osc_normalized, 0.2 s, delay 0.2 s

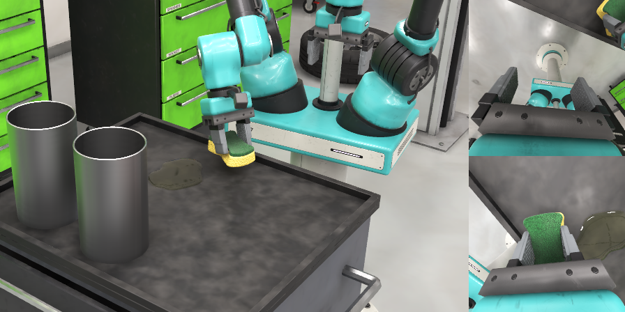R 619 17 991, 21 33 -92, 83 -55 0, 45. L 497 184 1167, 0 0 -100, 0 -100 0, 94. Camera 1879 620 1711, -80 -38 -47, -44 90 3

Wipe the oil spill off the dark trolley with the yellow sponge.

[0.009, -0.103, -0.104, 0.007, -0.001, -0.073, 0.09, 0.000, 0.000, 0.000, 0.000, 0.000, 0.000, -1.00]
